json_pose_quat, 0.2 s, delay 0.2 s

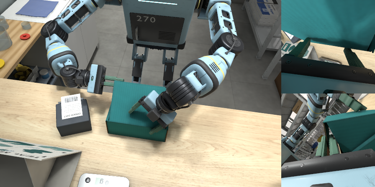R 512 -95 148, 5 100 6, 80 -1 -59, 9. L 648 12 111, 1 -53 -85, 40 78 -48, 95. Base. Camera 1080 55 765, -65 -8 -76, -15 99 3
{"right": {"position": [0.512, -0.095, 0.148], "rotation": [0.642, -0.620, -0.292, -0.345], "gripper": 0.009}, "left": {"position": [0.648, 0.012, 0.111], "rotation": [0.062, 0.195, 0.941, -0.268], "gripper": 0.095}, "base": [0.000, 0.000, 0.000]}

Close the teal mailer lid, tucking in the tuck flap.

{"right": {"position": [0.503, -0.097, 0.158], "rotation": [0.645, -0.624, -0.285, -0.338], "gripper": 0.040}}
